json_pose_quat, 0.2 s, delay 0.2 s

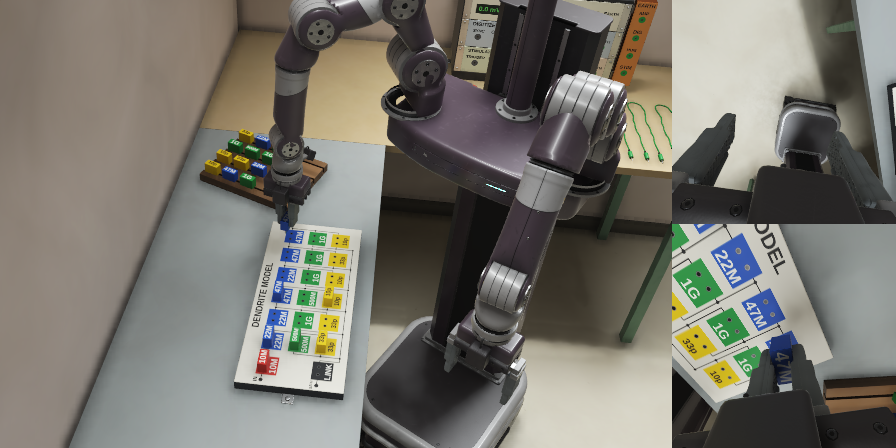R 273 -356 106, -1 0 -100, 27 -96 -1, 18. L 503 241 252, 0 0 -100, 0 -100 0, 94. Base. Camera 1270 464 1270, -61 -42 -67, -60 80 4
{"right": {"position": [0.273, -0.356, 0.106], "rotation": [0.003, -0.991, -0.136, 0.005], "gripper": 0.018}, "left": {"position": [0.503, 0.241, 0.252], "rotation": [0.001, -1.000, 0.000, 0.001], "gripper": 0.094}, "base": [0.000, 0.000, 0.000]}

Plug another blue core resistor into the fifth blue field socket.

{"right": {"position": [0.301, -0.334, 0.077], "rotation": [0.006, -0.966, -0.258, 0.002], "gripper": 0.000}, "left": {"rotation": [0.000, -1.000, 0.000, 0.001]}}
